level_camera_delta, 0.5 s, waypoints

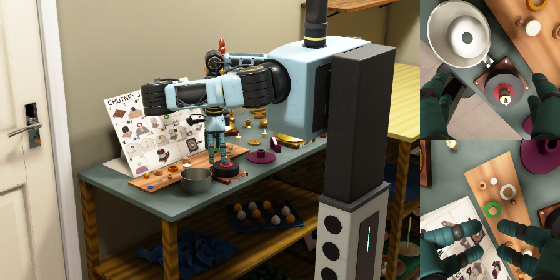R 9 758 2146, 0 100 0, 41 0 -91, 17, tips 19 -17 109, 19 16 109, -19 16 109, -19 -16 109. L 10 785 1907, 0 100 0, -12 0 99, 112, tips 18 66 131, 19 -65 131, -19 -66 131, -19 66 131. Base. Camera 887, 0 36 93, 100 1 0

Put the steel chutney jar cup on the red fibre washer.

R500500500500500500499t500501499i500500500m500500500r500500500 L449503452500493500500t500500500i500500500m500500500r500500500
